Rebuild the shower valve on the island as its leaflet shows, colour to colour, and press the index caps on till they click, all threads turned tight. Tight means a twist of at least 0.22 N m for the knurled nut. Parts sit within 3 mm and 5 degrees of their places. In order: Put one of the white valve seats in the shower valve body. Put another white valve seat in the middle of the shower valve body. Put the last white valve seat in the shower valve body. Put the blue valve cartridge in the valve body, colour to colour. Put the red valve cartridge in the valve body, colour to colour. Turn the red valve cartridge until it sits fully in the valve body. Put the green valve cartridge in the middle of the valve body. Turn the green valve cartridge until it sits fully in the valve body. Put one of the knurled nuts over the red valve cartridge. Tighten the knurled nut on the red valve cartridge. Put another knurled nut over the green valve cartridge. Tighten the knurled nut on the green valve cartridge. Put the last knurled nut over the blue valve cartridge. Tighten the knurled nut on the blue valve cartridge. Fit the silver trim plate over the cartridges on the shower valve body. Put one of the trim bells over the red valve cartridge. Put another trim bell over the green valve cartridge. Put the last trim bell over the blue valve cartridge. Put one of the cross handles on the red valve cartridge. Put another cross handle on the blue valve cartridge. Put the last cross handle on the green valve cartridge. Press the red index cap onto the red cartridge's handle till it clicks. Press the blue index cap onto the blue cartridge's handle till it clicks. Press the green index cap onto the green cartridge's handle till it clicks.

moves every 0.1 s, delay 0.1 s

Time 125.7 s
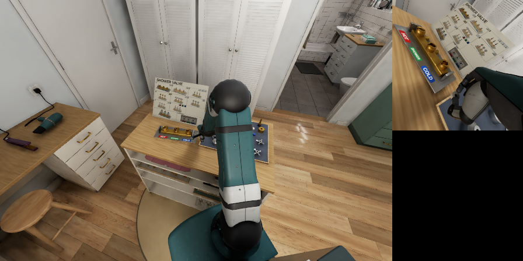C546 R501677406499600506481494598006t518531607i518560608m506543567e518556331 E479546

R435493529500490500500m500500497
R437494534500491501500
R440495536500492501500
R449496533500494500500m500501498
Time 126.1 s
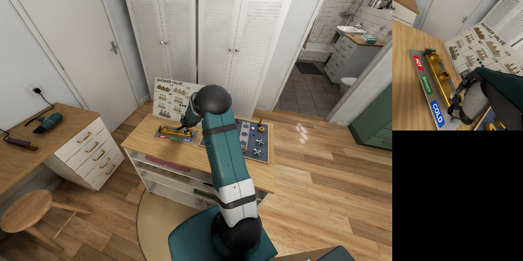C546 R475673419498600505467494594006t518531607i518560608m506543564e508563335 E479546

R461497527500496501500
R475499518501498501500
R488501509
hold
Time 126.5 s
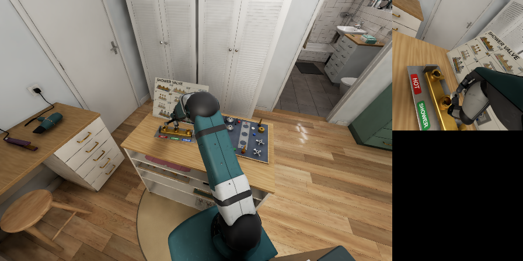C546 R464672426497600506463494593006t518531607i518560608m506544563e503569338 E479546

hold
hold
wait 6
R500501502
R501501502
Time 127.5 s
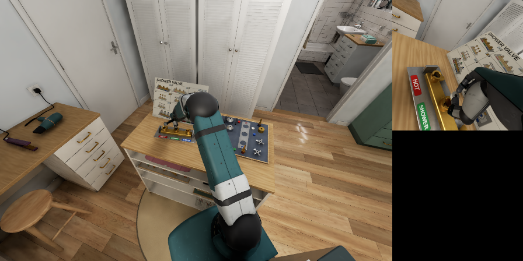C546 R464672426497600506463493593006t518531607i518560608m506544563e503569338 E479546

R502502502
R502502503
hold
hold
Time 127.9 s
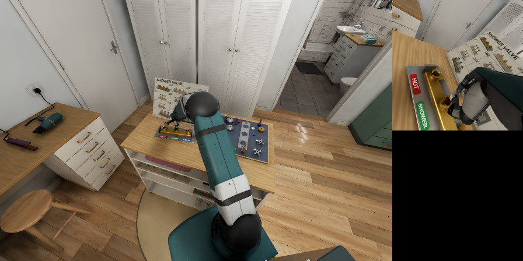C546 R464672426497600506464493593006t518531607i518560608m506544563e503569338 E479546

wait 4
Rt499503497m500501500
hold
R499504502499501501500
R500509502497505503500
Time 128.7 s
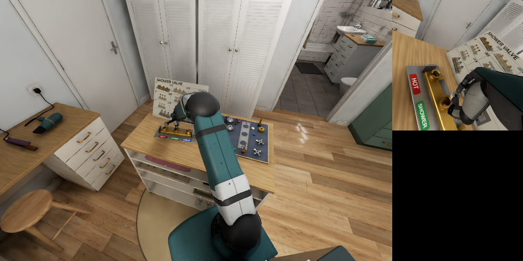C546 R464673426497600505465494594006t518532607i518561608m506545563e503569338 E479546

R500514503496508505500
R501516504496510506500
R501515503497508506500
R500511502498505503500
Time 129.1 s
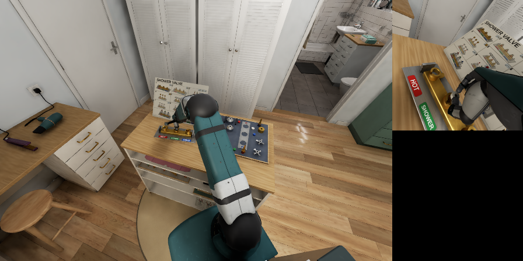C546 R465679426489599501477497597006t518532607i518561608m506545563e503572341 E479546

R500508502
R499508503
R499507503
R499504502
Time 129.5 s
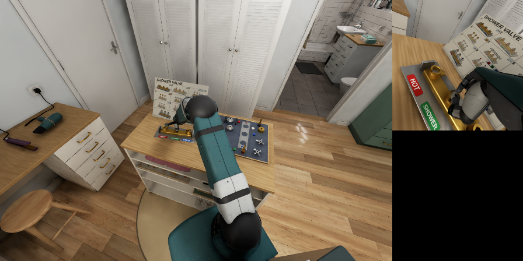C546 R465681426488599500478497598006t518532607i518561608m506545563e503574342 E479546

hold
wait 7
Rt499501499i500497499
Rt499500500i500499500
Rt500498500i500502500
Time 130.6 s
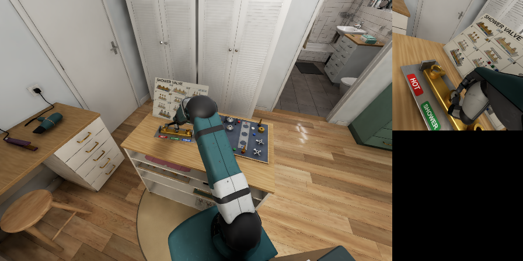C546 R465681426488599500478497598007t517532607i518561609m506545563e503574342 E479546

Rt500495501i500505500
Rt500494501i499508500m500499503
Rt500496500i499505500m500499506
Rt500499499
